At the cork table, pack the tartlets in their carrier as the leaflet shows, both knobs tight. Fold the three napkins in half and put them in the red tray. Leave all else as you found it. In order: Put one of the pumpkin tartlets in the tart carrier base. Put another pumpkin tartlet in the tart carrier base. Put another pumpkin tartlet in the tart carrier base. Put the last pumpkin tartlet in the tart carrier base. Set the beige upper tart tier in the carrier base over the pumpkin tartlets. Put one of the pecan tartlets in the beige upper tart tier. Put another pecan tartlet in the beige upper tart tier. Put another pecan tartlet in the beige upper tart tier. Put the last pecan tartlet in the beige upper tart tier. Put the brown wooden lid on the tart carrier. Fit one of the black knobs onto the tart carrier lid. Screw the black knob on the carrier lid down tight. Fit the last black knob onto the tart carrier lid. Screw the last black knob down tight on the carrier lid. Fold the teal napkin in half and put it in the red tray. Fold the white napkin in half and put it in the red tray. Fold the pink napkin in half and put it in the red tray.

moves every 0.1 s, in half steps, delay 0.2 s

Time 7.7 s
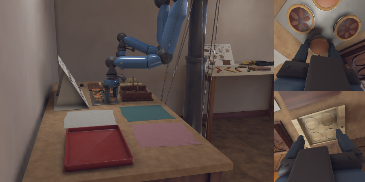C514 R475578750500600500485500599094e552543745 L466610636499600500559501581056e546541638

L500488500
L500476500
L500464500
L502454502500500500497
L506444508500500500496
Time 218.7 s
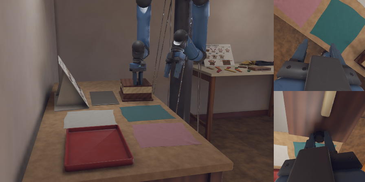C514 R506587650499600500589501545028e515543728 L550564590476590463438515577064e604543673

hold
R500500500500500500516
hold
hold
hold
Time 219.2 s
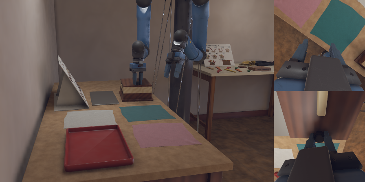C514 R506587650499600500592501538028e515543728 L550564590476590463438515577064e604543673

hold
hold
R500500500500476500500
R500500500500432500500
R500498500500402500500
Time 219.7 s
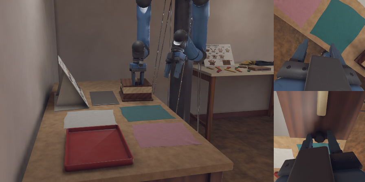C514 R506587650499600500592501538044e515543728 L550564590476590463438515577064e604543673

R500498500500394500500
R500500500499394501500
R500500500499392501500
R501500501501392501500
